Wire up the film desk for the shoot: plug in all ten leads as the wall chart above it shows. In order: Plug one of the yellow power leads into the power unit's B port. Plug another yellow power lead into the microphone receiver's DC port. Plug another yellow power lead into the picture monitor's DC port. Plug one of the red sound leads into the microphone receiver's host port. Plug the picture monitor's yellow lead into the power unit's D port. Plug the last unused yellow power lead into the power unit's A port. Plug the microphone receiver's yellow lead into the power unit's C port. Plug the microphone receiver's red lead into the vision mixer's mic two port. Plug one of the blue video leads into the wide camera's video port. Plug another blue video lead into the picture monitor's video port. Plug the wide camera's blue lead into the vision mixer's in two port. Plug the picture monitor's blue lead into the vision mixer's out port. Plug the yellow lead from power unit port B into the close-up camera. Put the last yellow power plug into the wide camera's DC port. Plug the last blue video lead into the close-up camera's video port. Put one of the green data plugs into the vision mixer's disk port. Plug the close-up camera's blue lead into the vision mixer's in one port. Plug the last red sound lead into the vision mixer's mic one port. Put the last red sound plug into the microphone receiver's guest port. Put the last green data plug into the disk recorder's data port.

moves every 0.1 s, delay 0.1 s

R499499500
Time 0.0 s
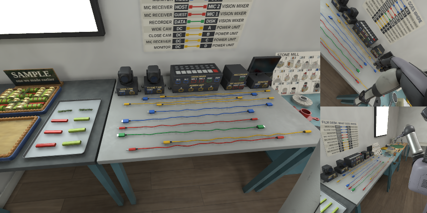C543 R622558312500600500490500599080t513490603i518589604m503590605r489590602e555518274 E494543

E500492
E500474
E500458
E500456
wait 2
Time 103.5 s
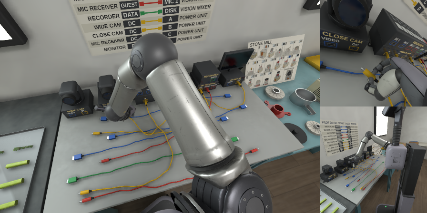C552 R462648349477597502550510586001t515529590i516547592m506538552r492536547e499541312 E465552

R573500512497527502500
R573499512497527502500
R573499512497528502500
R571500513497530503500
R569501514498530503500
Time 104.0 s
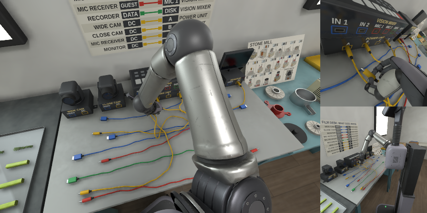C552 R493648355475597508579516560001t515529590i516547592m506538552r492536547e516537316 E465552

R560504516499528503500
R547508518499523502500
R530508516499516501500
R516506510
R506502504
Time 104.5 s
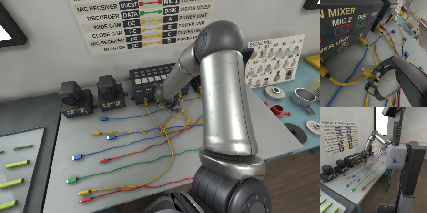C552 R516650362475596514594521527001t515529590i516547592m506538552r492536547e530540319 E465552

hold
R500499499501500500500
hold
hold
hold
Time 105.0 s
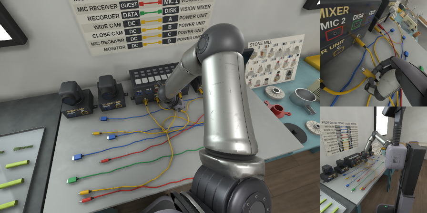C552 R518651363475596515595521524001t515529590i516547592m506538552r492536547e531541320 E465552

hold
hold
R498499499
hold
hold
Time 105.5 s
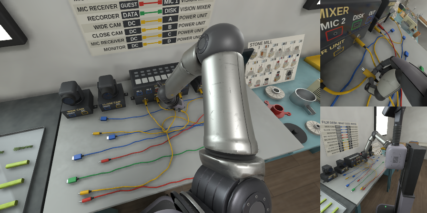C552 R518651363475596515595521524001t515529590i516547592m506538552r492536547e531541320 E465552

hold
hold
R498503506
R497506514
R496508522499500500500t502521486i505478480
R495508527
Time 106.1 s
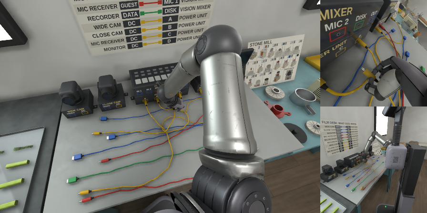C552 R517652365475596515595521524001t515529590i516547592m506538552r492536547e530542321 E465552

R494506528
R494504526
R494501522
R495500517
R496499513
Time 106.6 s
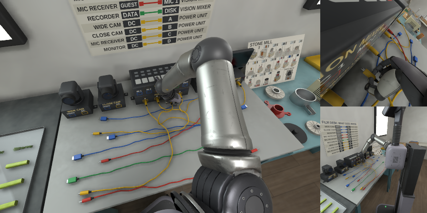C552 R515655376475596514595521524001t515529590i516547592m506538552r492536547e530550324 E465552

R497499511
R496499509
R495499508
R494499508
R492500509
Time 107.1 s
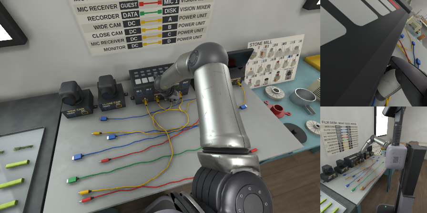C552 R514655382476596514595521524001t513529590i516547592m506538552r492536547e529554326 E465552

R491500510
R489500510
R487500510
R486500509t505521485i505478482
R487500506
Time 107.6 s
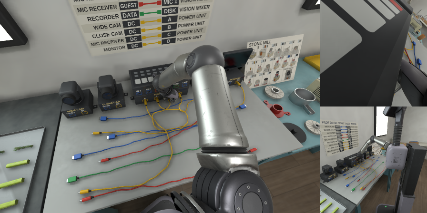C552 R512655384476596514595521523001t513529589i515548592m506538552r492536547e527556327 E465552

hold
hold
hold
R496498502t503511494i503487493
R502497498500500500500t500499500i500499500
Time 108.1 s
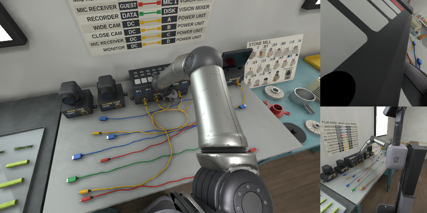C552 R512655384476596514595520523000t513530589i515549591m506538552r492536547e526556327 E465552

R504497497t500498500i500501500
R503496495t500497500i500502500
R502487486500497499500t500497500i500502500e503482494
R499478475500492499500t499492500i499507499m500499502r500499502e503470489
R488474460501484498500t500493501i499507499m500499505r500499504
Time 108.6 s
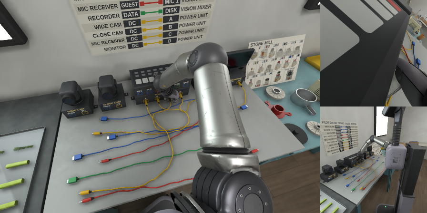C552 R514654381476596514595520523005t513527589i515552592m506538552r492536547e529552324 E465552

R476477450501477497500t501497501i500504500r500499505
R465484445502472497500t501500501i500501500m500500505r500499505
R459490444502470497500m500500505r500499504
R455495444502470497500m500500505r500499503
R452497444502470497500r500500502
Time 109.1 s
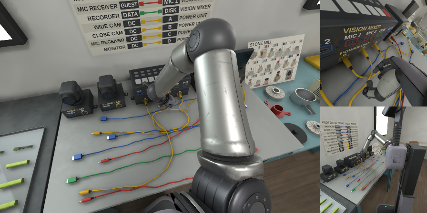C552 R504646362476597509584516552012t514522590i514557592m506537559r492534553e524537317 E465552

R450498445502470497500
R449498445503470497500
R449498445503470498500
R448498444503471499500
R448498445503471499500
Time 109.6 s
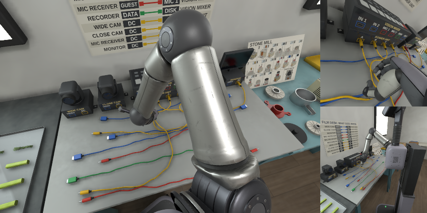C552 R483645339478597503554510584012t514522590i514557591m506537562r492534555e510532311 E465552

R448498445503470499500
R450498447504469499500
R451498447504469500500
R453500449504469500500
R456503452503470501500
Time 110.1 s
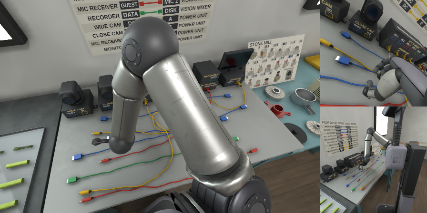C552 R462644317479598499513504599012t514522590i514557591m506537562r492534555e495532303 E465552

R463509460503474501500
R472514469502480501500
R483512481501487501500
R492507491
hold
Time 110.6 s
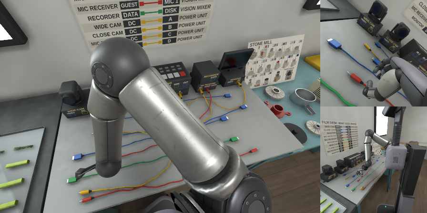C552 R447648301480598495479500598012t514522590i514557591m506537562r492534555e485537297 E465552

hold
hold
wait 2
R501500500
hold
hold
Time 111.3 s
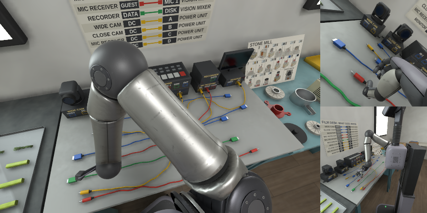C552 R447648301479598495477500597012t514522590i514557591m506537562r492534555e484537297 E465552

R500500500
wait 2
R496506499
R493513498501499499500
R491520497e491523509
R493522497e495528515
